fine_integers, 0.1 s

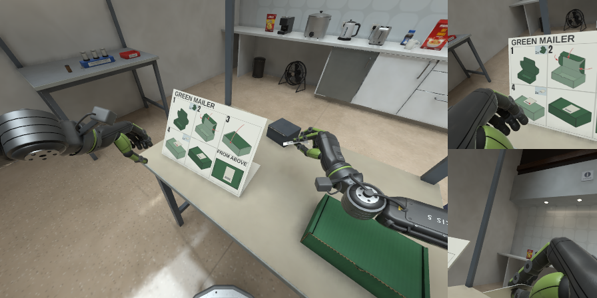R 503 -236 216, 78 39 -49, 60 -23 77, 0, tips 15 40 124, 24 48 125, 6 58 123, -10 43 56, -22 41 51. L 440 219 234, 15 -37 -92, -99 -13 -11, 42, tips 15 -18 124, 21 -75 125, 4 -75 125, -13 -76 121, -27 -78 110. Base. Head 0 43. Camera 104 0 556, 73 0 -68, 0 -100 0
50280,-23584,21622,17803,17247,13727,0,1462,4032,12399,2448,4796,12499,579,5828,12336,-1022,4306,5627,-2172,4144,5134,43968,21928,23404,21616,-19466,5444,4222,1525,-1810,12417,2129,-7539,12499,414,-7524,12529,-1276,-7559,12148,-2710,-7776,10959,0,0,0,-10,7495

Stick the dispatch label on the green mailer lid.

50267,-23568,21621,17803,17249,13728,0,1654,4614,12266,2263,4317,12327,561,5578,12242,-1036,4335,5610,-2132,4139,5132,43981,21937,23395,21618,-19463,5432,4216,1549,-1812,12399,2127,-7541,12497,421,-7477,12536,-1269,-7527,12183,-2705,-7791,10958,-8,1,2,4,7494
